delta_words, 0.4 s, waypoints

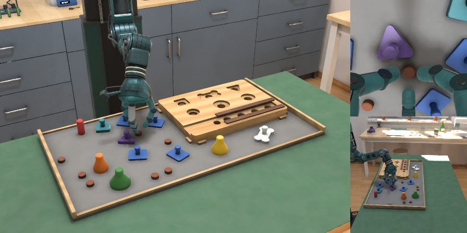R -127 651 1074, 0 100 0, 18 0 98, 27, tips 0 -22 152, 19 11 152, -19 11 153. Base. Camera 699, -1 50 86, 100 2 0

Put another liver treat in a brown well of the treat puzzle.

R right 1 down 25 tipaway 0 open 1t500501500i500500500m500500500 B500500500
